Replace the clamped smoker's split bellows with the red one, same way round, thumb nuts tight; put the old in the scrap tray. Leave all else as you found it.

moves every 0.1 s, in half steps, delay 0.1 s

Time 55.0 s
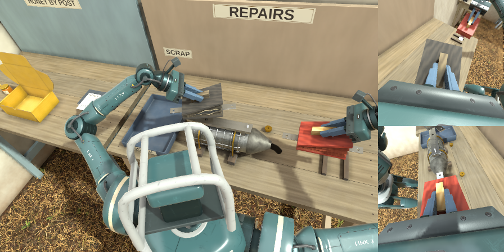C548 R582674386429565528536500593018e613670303 L487664428581558509511500401018e379661394

R387462496500498502500e496478504 L405514547498438502500
R385468495 L405520545498438502500
R385478495 L409530543498438500500
R385482497 L411540541498438500500
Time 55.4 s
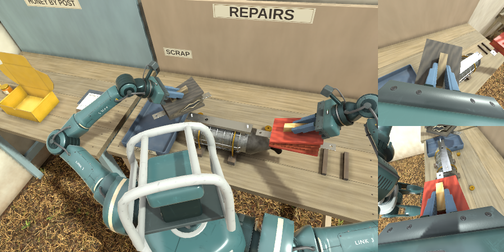C548 R561668386428564527535500594018e612666304 L469667437570559540549500413018e370664385

R383488497 L417552538498440502500
R383490497 L424562536498440502500
R389494496e487468535 L440570529498442502500
R400496498 L455568519498448500500
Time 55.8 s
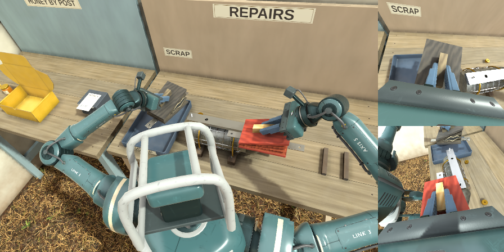C548 R533666385428564527535500594018e610661312 L451681445542560568585500447018e363670378

R424500498 L473554510498462500500
R452500500 L484534505500476500500
R480498500 L494514500500488500500
L500504500
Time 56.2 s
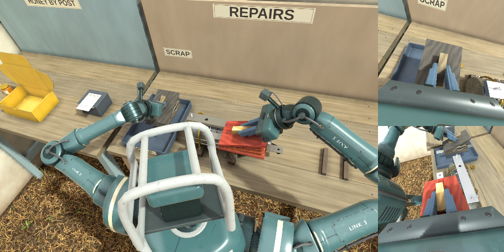C548 R522666385428564527535500594018e608657317 L447689447528561574593500464018e363671378

hold
L500498500
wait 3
L500496498
hold
